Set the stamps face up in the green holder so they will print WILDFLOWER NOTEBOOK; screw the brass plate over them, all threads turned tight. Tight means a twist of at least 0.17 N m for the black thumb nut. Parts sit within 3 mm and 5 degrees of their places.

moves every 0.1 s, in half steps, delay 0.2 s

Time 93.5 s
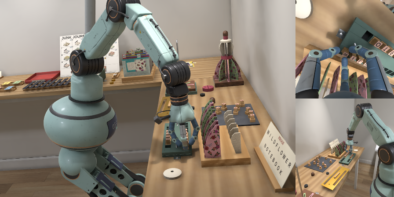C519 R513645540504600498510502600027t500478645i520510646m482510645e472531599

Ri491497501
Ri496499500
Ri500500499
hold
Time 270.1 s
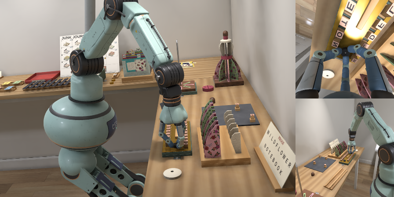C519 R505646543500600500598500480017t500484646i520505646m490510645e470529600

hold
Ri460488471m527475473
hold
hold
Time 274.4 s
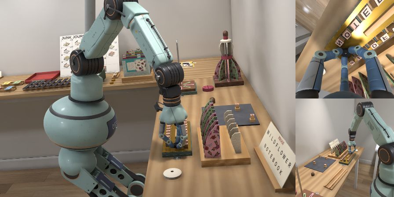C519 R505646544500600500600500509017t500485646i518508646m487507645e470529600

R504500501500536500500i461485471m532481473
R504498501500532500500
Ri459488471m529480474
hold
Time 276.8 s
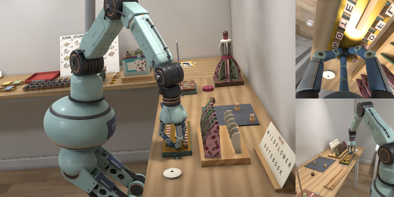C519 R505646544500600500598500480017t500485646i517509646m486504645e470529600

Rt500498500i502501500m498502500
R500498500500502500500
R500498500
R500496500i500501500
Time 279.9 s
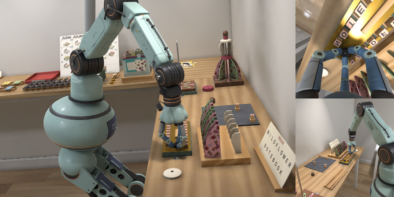C519 R505646544500600500600500498017t500484645i518507645m488508645e470529600

R503498500500514500500i462487473
hold
Ri461488473m527477474
hold
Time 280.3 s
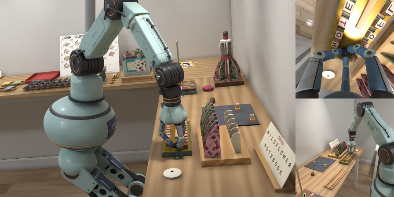C519 R505646543500600500598500479017t500484645i519504645m490510645e470529600

Ri460489473m527476474
hold
Rt501527483i460490472m526475474
hold
hold
Rt501527483i459491472m526474474
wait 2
Rt501527482i459492471m525473473
Rt501527482
Rt501527482i458492471
Rt501527482
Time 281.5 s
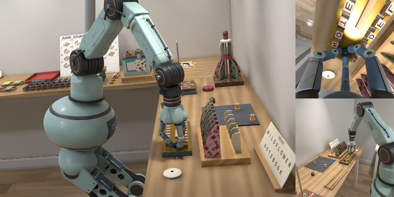C519 R505646543500600500598500480017t500484645i519506645m489509645e470529600

Rt501527482i458492471
Rt501527482m525473473
Rt502527482i458493471
Rt501519490i469494483m520481484
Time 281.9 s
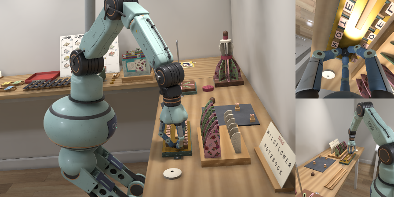C519 R505646543500600500598500480017t500484645i518506645m489509645e470529600

R499498502t500505498i492498497m505495497
R497498503t500499500i501500500m500501500
hold
hold
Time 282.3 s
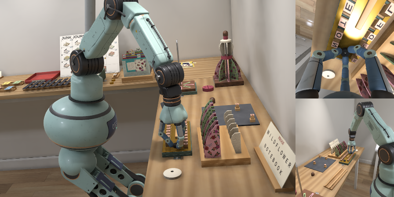C519 R505646543500600500598500480018t500483645i519507646m488509646e470529600

R500498500m501498499
R500496500
R500490500m502497499
R499486502500490500500m502497498
R500488500500454500500m503497498
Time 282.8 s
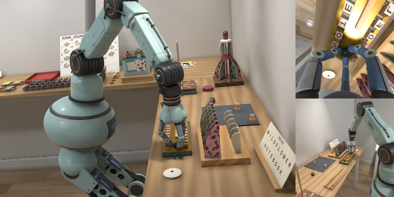C519 R505645544500600500598500479022t500482645i520507646m486511646e470528600

R502494501500434500500i498500500m498500500
R501502498500454500500t500499501i498502501m496502502
R500510500t500498501m495502502
R500514500i499503500m496501501
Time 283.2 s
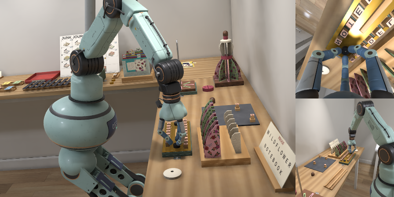C519 R505643544500600500600500506019t500482645i519507646m488508645e469527601

R500512500i500502500
Rt500499500m498500500
hold
hold
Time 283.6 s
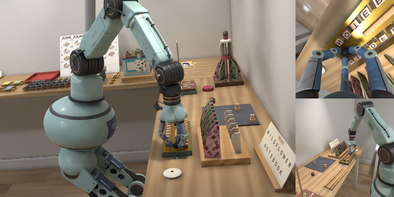C519 R505645544500600500599500513024t500481646i519510646m483510646e470528601

R500502500t500501500i500501500m501499500
Rt500504500m504498500
hold
Rt500504500m504498500
R500500500t500506497i490494495m509495495
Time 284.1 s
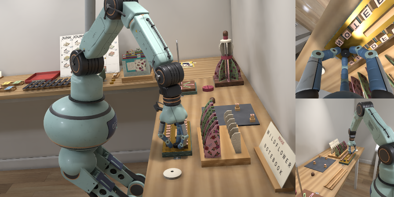C519 R505646544500600500599500513025t500480646i519511647m483510646e470528600

Rt500517491i476486486m522487485
Rt500524485i468482477m530482476
Rt500520488i473484482m526485481
Rt500520488
R503498500500506500500t500521488i472483481m527486481
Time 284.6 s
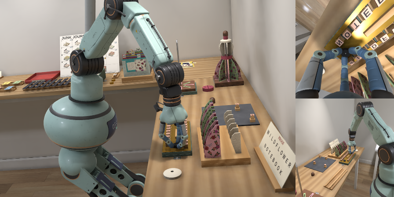C519 R505646544500600500599500513018t500484645i517510645m486507645e470529600

R503498500500516500500t500522487i471482479m528485479
R503498500500526500500t500524486i470482478m529484478
R503498500500532500500t500526483i466481474m531482474
R504498498498534499500t500527482i465481473m532481473
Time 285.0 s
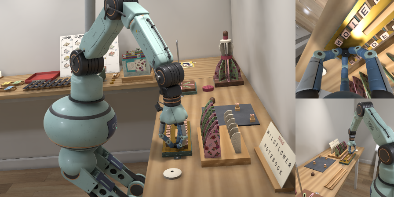C519 R505646543500600500600500508018t500484645i517509645m487508645e470529600

R504498498498534499500m531480473
R503498500500526500500i463484473
Ri462486472m528478474
hold
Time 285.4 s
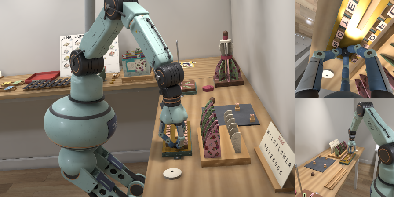C519 R505646543500600500598500481017t500484645i520505645m490510645e470529600

R504498501i461488472m527476474
hold
hold
hold
Rt501527482i460489472m526475474
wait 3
Rt501527482i460490472m526474474
hold
hold
Rt501527482i459491472m525474474
Rt501527482m525473474
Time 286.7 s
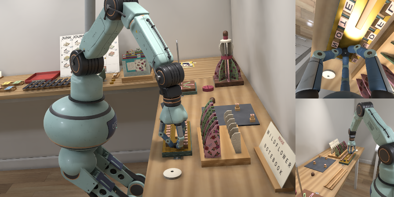C519 R505646543499600500598501479017t500484645i519506645m489509645e470529600

Rt501527482
Rt501528482
Rt501528482i459491472
Rt501528482
R503498500t501516491i474494487m517484487
R500498503t500502499i497499499m502498499
R499498502t500499500i501500500m499500500
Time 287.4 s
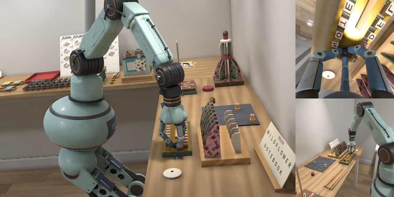C519 R505646543499600500598501479017t500484645i518507645m488508645e470529600

R499498502
R499498502
R499498502
R500494500m502498499
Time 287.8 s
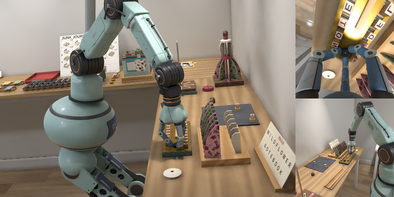C519 R505646544500600500598500479022t500482646i520507646m486511646e470528600

R500488500
R500486500500484500500i498500499m503497498
R500490500500446500500
R500496500500436500500t500499500i498501500m497501500
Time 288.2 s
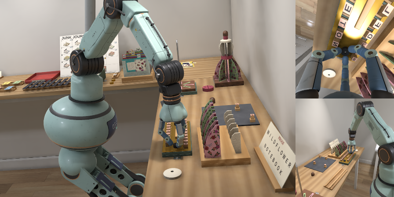C519 R505644544500600500598500480020t500482645i520507646m487509646e469528601

R500504500500464500500t500498501i499502501m495502502
R500512500
R501514498500498500500t500498501i500502501m496501501
R500510500
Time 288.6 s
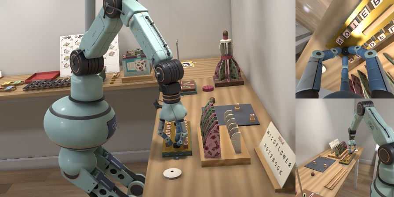C519 R505644544500600500599500513021t500481646i518509646m485510646e469527601

R500506500
hold
Ri498500500
hold
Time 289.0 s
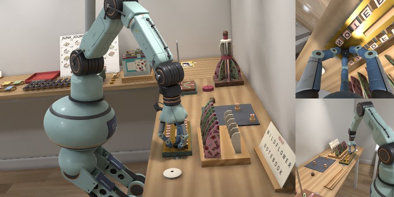C519 R505646544500600500599500513025t500480646i519510647m483510646e470528600

Rt500505500i499501500m503498500
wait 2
Rt500501499i499499499m499500500
Rt500511495i485491493m513493494
Rt500522487i472483481m526485482
Rt500527484i467481476m531482476
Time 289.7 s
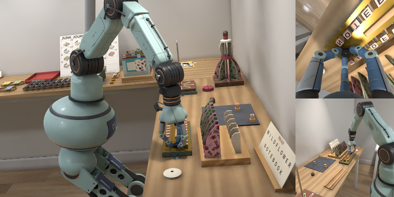C519 R505646544500600500599500513020t500484646i518510646m485508646e470528600

Rt500525484m530484477
Rt500527483i465482473m532483474
Rt500528482i463481471m533482473
R503500500500506500500
R504500501500514500500i463482471
R506498499498522499500
R506500499498530499500
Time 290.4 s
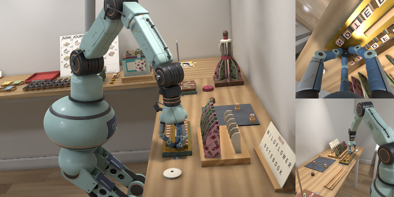C519 R505646543500600500599500512017t500485645i518508646m487507645e470529600

R506500499500536500500
R506498499500536500500i460486472m530481474
R506498499500530500500i459488471m529479474
hold
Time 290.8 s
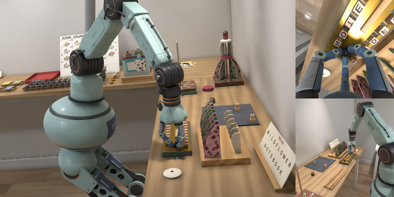C519 R505646543500600500600500495017t500485646i520505646m488509645e470529600

R506500499498506499500
Ri459488471m527477474
hold
Rt501528481i459490471m527476474
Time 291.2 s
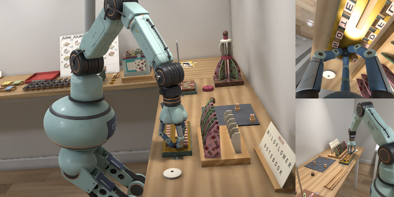C519 R505646543499600500598501479017t500485646i520505646m490510645e470529600

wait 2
Rt501528482i458490471m526475474
hold
Rt501528482i458491471m526474474
Rt501528482
Rt501528481i457491470
Rt501528481i457491470
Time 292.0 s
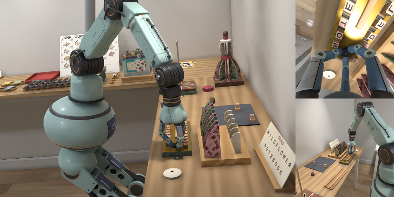C519 R505646543500600500598500479017t500485646i519506646m489510645e470529600

Rt501528481i457492470
Rt501528481m526474473
Rt502529481i459489470
Rt502529481i461486471m527475474
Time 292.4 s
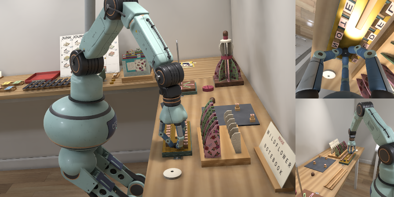C519 R505646543500600500598500479017t500485646i518508646m488509645e470529600

Rt502529481
Rt502529481
R504498498t501521488i471488482m521482483
R502498501t500507497i490497496m507494496
R499498502t500499500i501501500m499500500
Rt500499500m499500500
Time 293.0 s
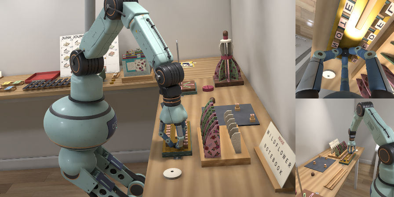C519 R505646544500600500598500479017t500484646i516510646m487508645e470529600

hold
R500498500
R500496500
R500492500
R500484500
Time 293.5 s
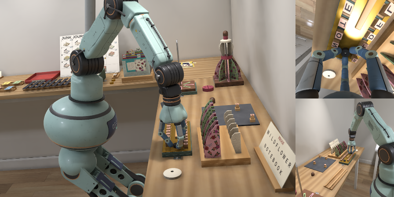C519 R505646544500600500598500478022t500482646i518512646m485509646e470528601

R500476500t500501499m501499499
R500468500t500499500i499499500m499501500
R501456498t500498501m497501501
R503446497t500497501i500499501m497502501
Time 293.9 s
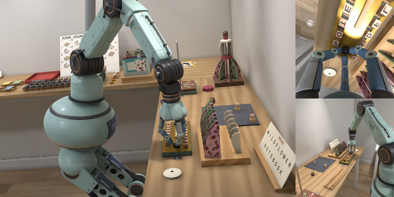C519 R505643544500600500598500478021t500482646i518512646m486508645e469527602

R506440492
R509440489m498501501
R510440488
R510444488
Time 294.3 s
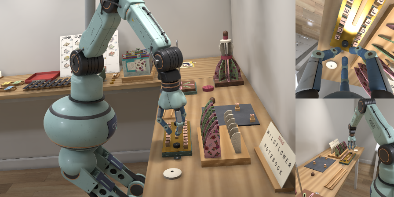C519 R506631543500600499598500478024t500480647i517511647m483510646e466522605

R509460489
R506474492
hold
hold
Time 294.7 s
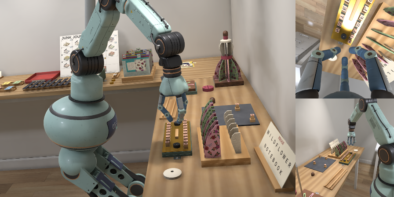C519 R507621541500600499598500478025t500480647i518511647m482510647e465520606

R500500500
hold
hold
hold
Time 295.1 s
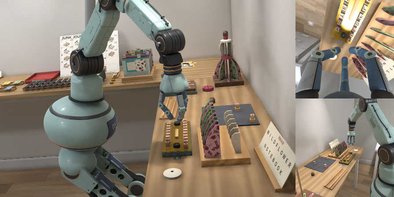C519 R508618540500600500598500478025t500480647i518511647m482510647e465520606

hold
hold
hold
hold
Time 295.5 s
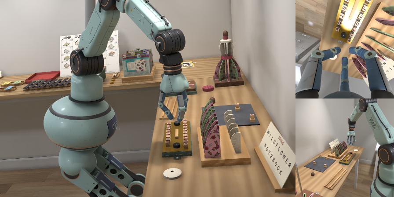C519 R508618540500600500598500478025t500480647i518511647m482510647e465520606

hold
hold
hold
hold
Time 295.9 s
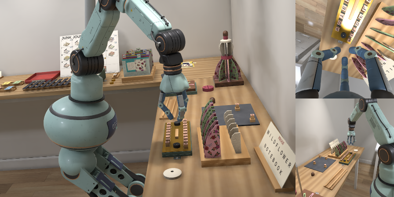C519 R508618540500600500598500478025t500480647i518511647m482510647e465520606

done
